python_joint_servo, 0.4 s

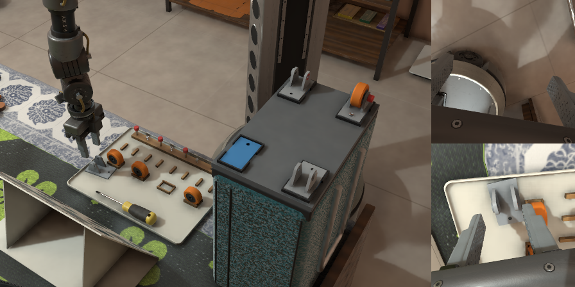R joints 34 84 -123 87 -1 -3 44, 102 -650 573, 0 0 -100, -76 65 0, 44. L joints 57 97 -125 123 -26 -26 11, 131 525 674, 0 -1 -100, 100 4 0, 110. Torso joints 672. Base. Camera 1200 -598 1560, -70 20 -68, 27 96 0
right.servo_j([0.593, 1.459, -2.140, 1.522, -0.026, -0.045, 0.766])
right.gripper.move(0.044)
left.servo_j([1.001, 1.685, -2.174, 2.142, -0.452, -0.456, 0.187])
left.gripper.move(0.110)
torso.move(0.672)
base.move(0.000, 0.000, 0.000)

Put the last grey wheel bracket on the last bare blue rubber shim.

right.servo_j([0.501, 1.320, -2.140, 1.380, 0.056, -0.037, 0.845])
left.servo_j([1.000, 1.685, -2.175, 2.141, -0.450, -0.455, 0.186])
